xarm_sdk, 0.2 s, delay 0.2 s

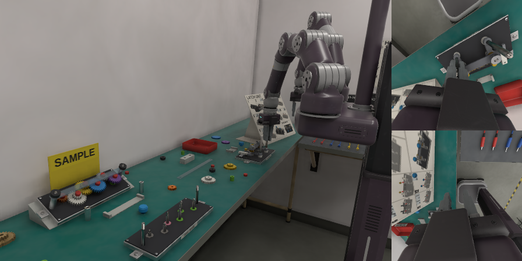R 238 -452 177, 0 0 -100, -98 -18 0, 31. L 316 -175 87, 0 0 -100, 66 75 0, 9. Base. Camera -48 1174 450, 48 -84 -24, -86 -51 4
right.set_servo_cartesian([238.1, -452.0, 176.8, 179.8, -0.1, -79.4])
right.set_gripper_position(282)
left.set_servo_cartesian([316.3, -175.4, 87.4, -180.0, -0.1, 138.6])
left.set_gripper_position(79)
base.move(0.0, 0.0, 0.0)

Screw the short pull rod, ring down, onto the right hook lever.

right.set_servo_cartesian([238.4, -452.1, 176.7, 179.8, -0.1, -79.4])
left.set_servo_cartesian([316.9, -175.2, 87.6, -180.0, -0.3, 137.8])
left.set_gripper_position(206)
base.move(0.0, -0.2, 0.0)
